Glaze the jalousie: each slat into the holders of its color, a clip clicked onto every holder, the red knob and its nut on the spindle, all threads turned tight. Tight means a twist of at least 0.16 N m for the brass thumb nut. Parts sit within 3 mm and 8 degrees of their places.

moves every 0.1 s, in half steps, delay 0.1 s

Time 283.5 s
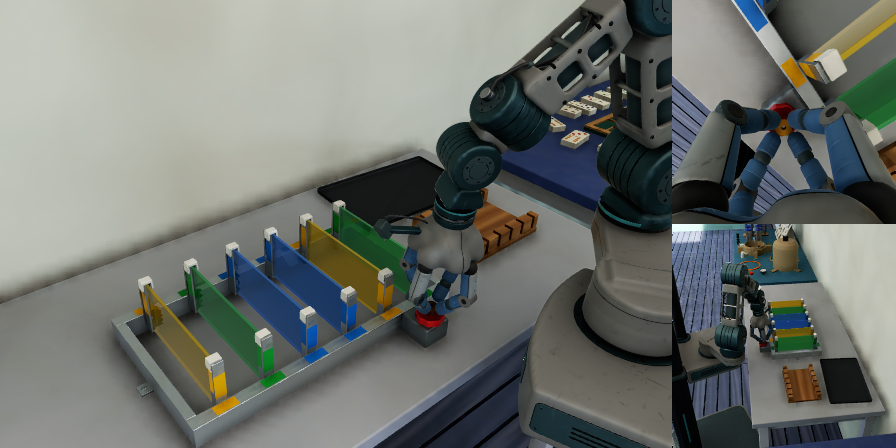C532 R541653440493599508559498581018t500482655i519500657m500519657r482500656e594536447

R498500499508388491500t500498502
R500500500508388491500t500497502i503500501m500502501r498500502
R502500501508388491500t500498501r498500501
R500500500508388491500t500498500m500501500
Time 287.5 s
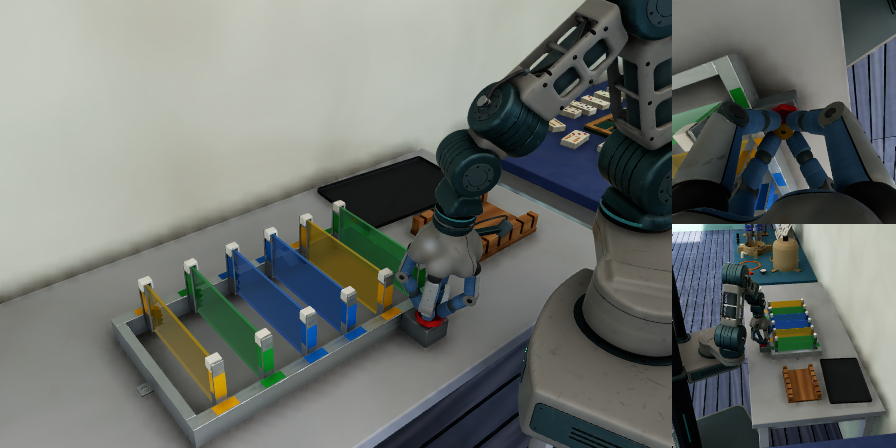C532 R541656440493599508452504412016t500483656i517500656m500517656r482500657e593537446

R497500501492610509500m500460468
R497500501492610509500m500459468
R498498499494610510500e500500500
R497500501494610510500
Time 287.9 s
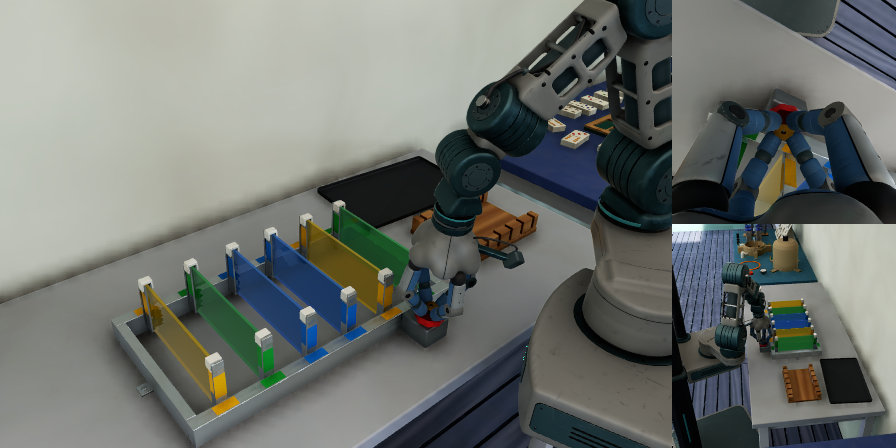C532 R541656440494600508404496474015t500483655i517500656m500518656r482500657e592537447

R497500501494610510500
R499498502494610510500
R499498502494610510500e499498502
R499498502494610510500t500526483m499458466
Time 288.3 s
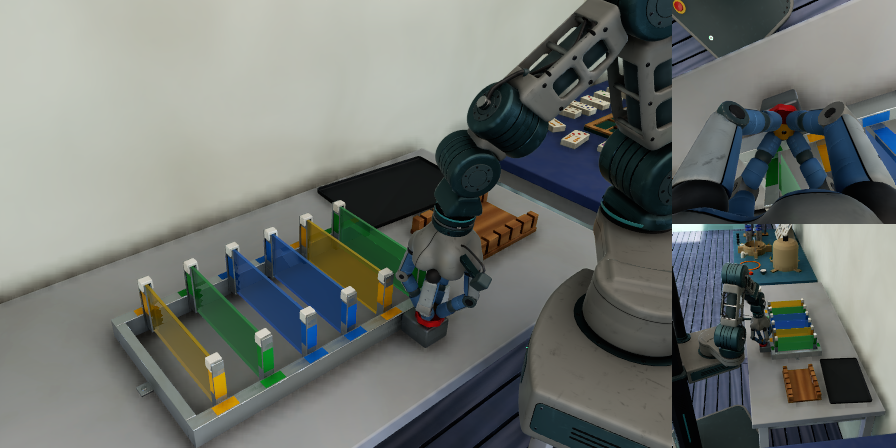C532 R541656440494599508415491551015t500483655i517500656m500518657r482500657e592537446

R499498502494610510500
R500498500494610510500e499498502
R500498500492610509500
R500498500492610509500
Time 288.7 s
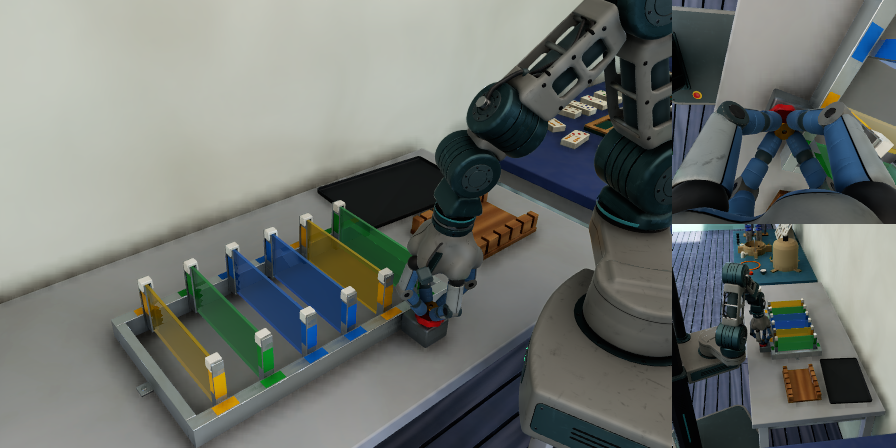C532 R541656440494599508478491597015t500483655i517500656m500518657r483500656e592537447

R500498500494612510500
R500500500494606510500t500526484i459500468m499458466
R500500500502458497500
hold
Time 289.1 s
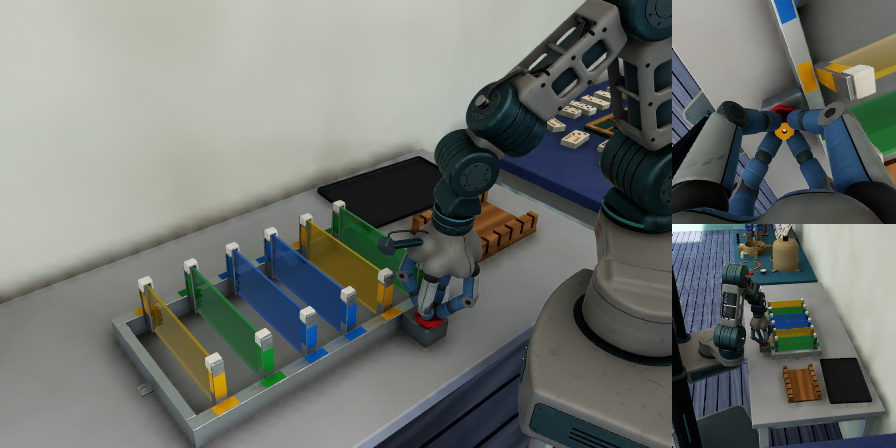C532 R541656440494600507544496590016t500483655i518500657m500518656r483500656e593538446

hold
hold
hold
R500496500t500514493i477500486m500476486r523500486
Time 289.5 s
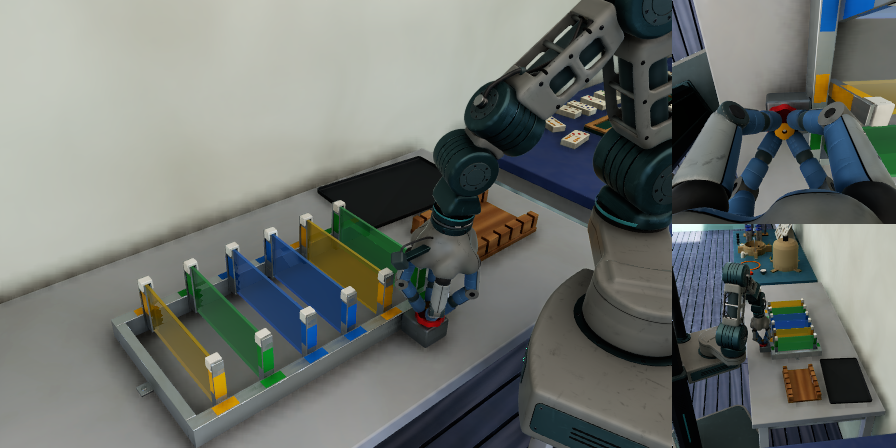C532 R541656440495600507511493599015t500483655i518500657m500518656r483500656e591537447

R500492500t500501500i501500500m500501500r501500500
R500486500501498503500t500498500i502500500m500502500r498500500
R500476500502500504500t500496500i504500500m500504500r496500500
R502460501
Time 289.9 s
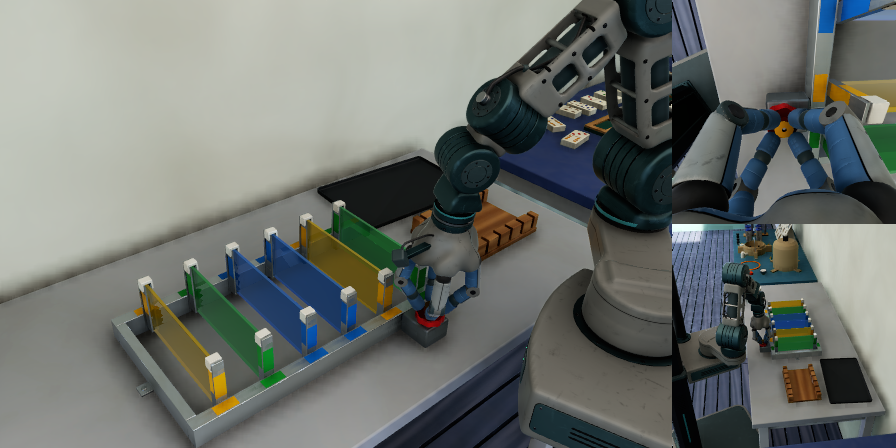C532 R541654440494600507510493599020t500481656i520500657m500520657r480500657e593537447

R500450500t500497500i505500500m500504500r497500500
R500452500498498499500t500497501m500503500r496500500
R500460500496498495500t500492501i507500500m500507500r492500501
R499450502493500493500t500481501i518500500m500518500r481500501
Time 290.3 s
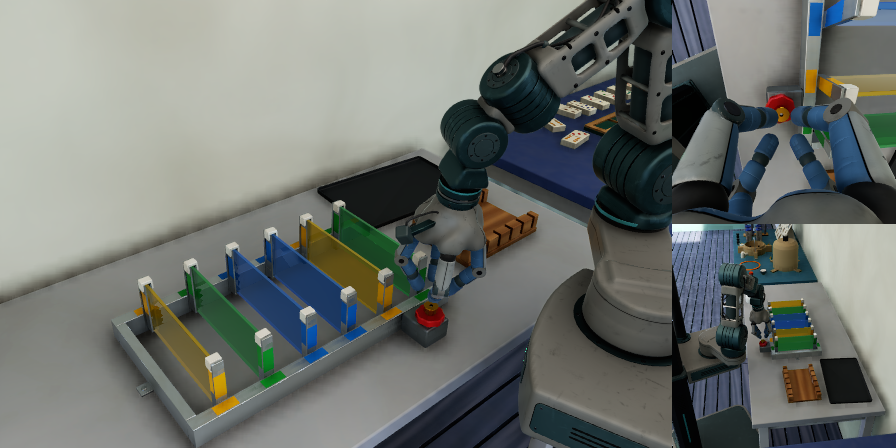C532 R541644440493600507510494599028t500477656i524500657m500524657r477500656e600534449

R499436502491500492500t500480501i519500501m500520501r480500501
R499442502491500492500i515500500m500515500
R499462502494500494500
R497482501i503500500
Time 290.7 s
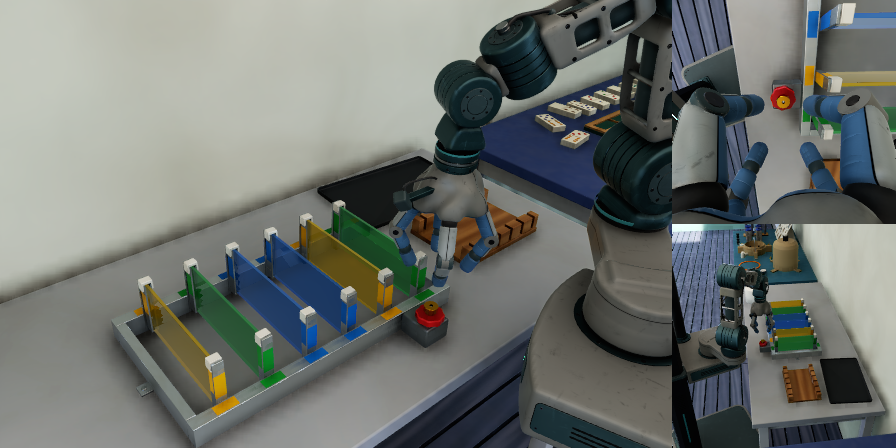C532 R541633440498600501510499600067t500457657i543500658m500543658r457500658e604533452

Rm500501500
hold
hold
hold
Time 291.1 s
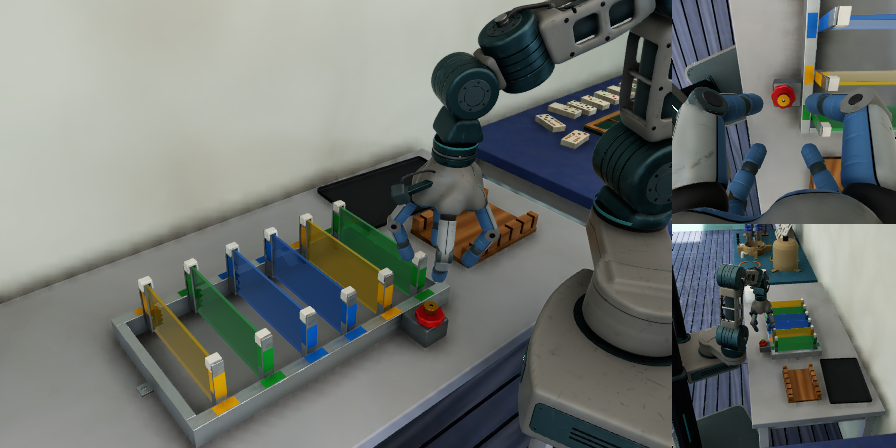C532 R541631440499600501510500600069t500456657i545500658m500544657r456500658e605533452

hold
hold
hold
hold
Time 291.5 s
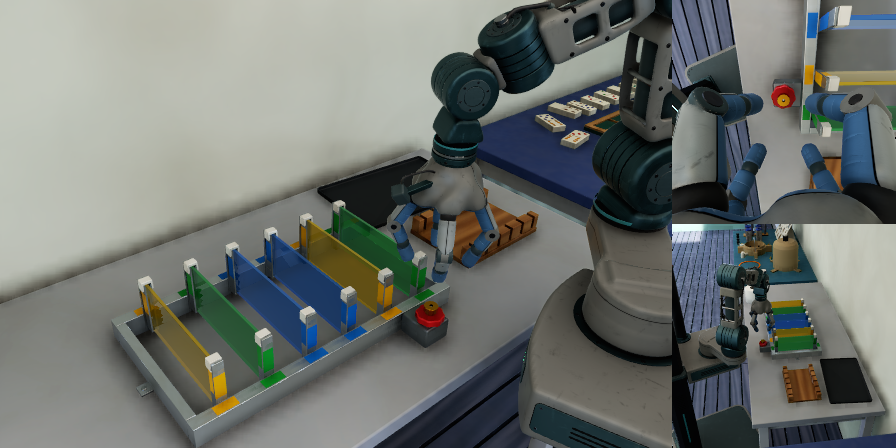C532 R541631440499600501510500600069t500456657i545500658m500544657r456500658e605533452

hold
hold
hold
hold
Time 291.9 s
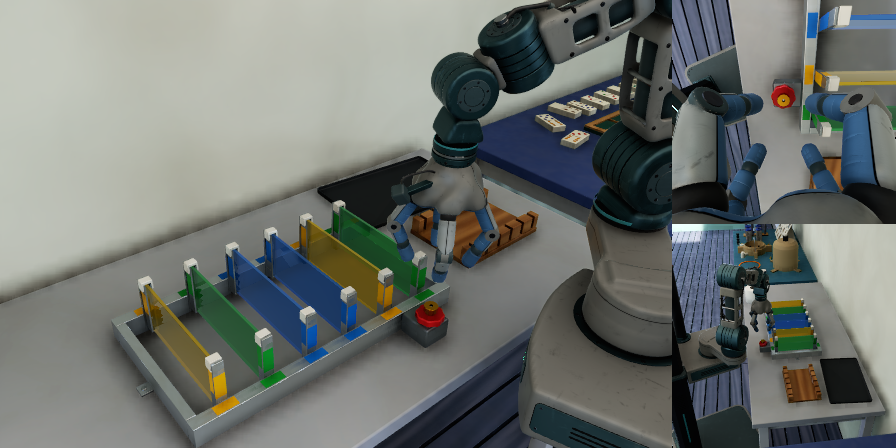C532 R541631440499600501510500600069t500456657i545500658m500544657r456500658e605533452

done
